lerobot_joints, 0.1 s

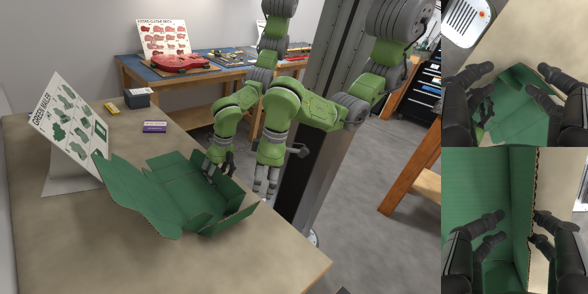R joints -28 -12 51 55 142 114 -9, 448 -5 46, 3 0 -100, -100 1 -3, 25, tips 18 -20 147, 18 21 147, -18 22 146, -18 -21 146. L joints -4 -26 66 74 61 -150 -73, 435 177 160, -1 1 -100, 75 67 0, 60, tips 18 39 147, 18 -37 147, -18 -38 147, -18 25 147. Torso joints 796. Base. Camera 869 490 611, -54 -63 -56, -80 59 9
{"right_j1.pos": -28.3, "right_j2.pos": -11.9, "right_j3.pos": 51.0, "right_j4.pos": 55.4, "right_j5.pos": 141.5, "right_j6.pos": 113.8, "right_j7.pos": -8.9, "right_grip.pos": 20, "right_thumb_x.pos": 18.3, "right_thumb_y.pos": -20.0, "right_thumb_z.pos": 146.5, "right_index_x.pos": 18.4, "right_index_y.pos": 21.4, "right_index_z.pos": 146.8, "right_middle_x.pos": -18.4, "right_middle_y.pos": 21.8, "right_middle_z.pos": 146.0, "right_ring_x.pos": -18.4, "right_ring_y.pos": -20.9, "right_ring_z.pos": 146.5, "left_j1.pos": -3.8, "left_j2.pos": -26.4, "left_j3.pos": 65.9, "left_j4.pos": 73.8, "left_j5.pos": 61.0, "left_j6.pos": -149.9, "left_j7.pos": -73.0, "left_grip.pos": 48, "left_thumb_x.pos": 18.4, "left_thumb_y.pos": 39.3, "left_thumb_z.pos": 146.8, "left_index_x.pos": 18.4, "left_index_y.pos": -36.7, "left_index_z.pos": 146.6, "left_middle_x.pos": -18.4, "left_middle_y.pos": -37.5, "left_middle_z.pos": 146.6, "left_ring_x.pos": -18.4, "left_ring_y.pos": 24.9, "left_ring_z.pos": 146.7, "t1.pos": 796.3, "forward.pos": 0.0, "left.pos": 0.0, "turn_left.pos": 0.0}

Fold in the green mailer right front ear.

{"right_j1.pos": -31.3, "right_j2.pos": -20.3, "right_j3.pos": 52.7, "right_j4.pos": 65.2, "right_j5.pos": 140.1, "right_j6.pos": 108.3, "right_j7.pos": -2.9, "right_grip.pos": 20, "right_thumb_x.pos": 18.3, "right_thumb_y.pos": -20.9, "right_thumb_z.pos": 146.5, "right_index_x.pos": 18.4, "right_index_y.pos": 21.0, "right_index_z.pos": 146.9, "right_middle_x.pos": -18.4, "right_middle_y.pos": 20.8, "right_middle_z.pos": 145.9, "right_ring_x.pos": -18.4, "right_ring_y.pos": -22.1, "right_ring_z.pos": 146.3, "left_j1.pos": -5.5, "left_j2.pos": -26.7, "left_j3.pos": 65.1, "left_j4.pos": 75.1, "left_j5.pos": 62.0, "left_j6.pos": -150.3, "left_j7.pos": -77.8, "left_grip.pos": 32, "left_thumb_x.pos": 18.4, "left_thumb_y.pos": 27.4, "left_thumb_z.pos": 146.8, "left_index_x.pos": 18.4, "left_index_y.pos": -28.2, "left_index_z.pos": 146.5, "left_middle_x.pos": -18.4, "left_middle_y.pos": -26.0, "left_middle_z.pos": 146.6, "left_ring_x.pos": -18.4, "left_ring_y.pos": 25.3, "left_ring_z.pos": 146.6, "t1.pos": 796.2, "forward.pos": 0.0, "left.pos": -0.1, "turn_left.pos": 0.0}
